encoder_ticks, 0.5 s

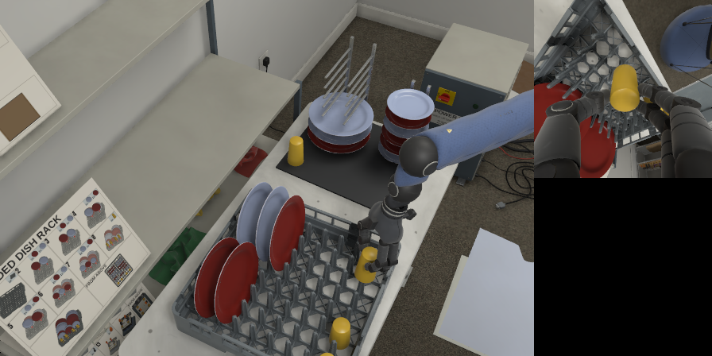R joints 99 53 -103 128 -71 -1 6, 615 -203 960, 8 19 -98, -93 36 -1, 38, tips 0 -30 177, 15 33 178, -15 29 178. Torso joints 718. Base. Camera 168 545 2219, 50 -43 -75, -67 -74 -1
3171,2653,879,3506,1245,2032,2111,38,0,-30,177,15,33,178,-15,29,178,718,0,0,2048

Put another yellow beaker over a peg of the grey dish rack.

3153,2653,874,3498,1254,2015,2099,23,0,-18,173,15,23,176,-15,21,176,718,0,0,2048
